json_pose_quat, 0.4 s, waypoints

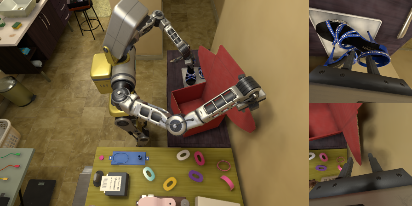R 626 -315 440, 44 11 -89, 87 20 45, 46. L 505 249 148, 40 17 -90, 6 97 22, 34. Base. Camera 215 -675 1113, -2 53 -85, 100 -6 -5
{"right": {"position": [0.626, -0.315, 0.440], "rotation": [0.141, 0.606, 0.761, 0.183], "gripper": 0.046}, "left": {"position": [0.505, 0.249, 0.148], "rotation": [0.201, 0.053, 0.973, 0.100], "gripper": 0.034}, "base": [0.000, 0.000, 0.000]}

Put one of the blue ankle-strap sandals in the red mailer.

{"right": {"rotation": [0.141, 0.606, 0.761, 0.184]}, "left": {"position": [0.510, 0.249, 0.138], "rotation": [0.202, 0.054, 0.973, 0.099]}}
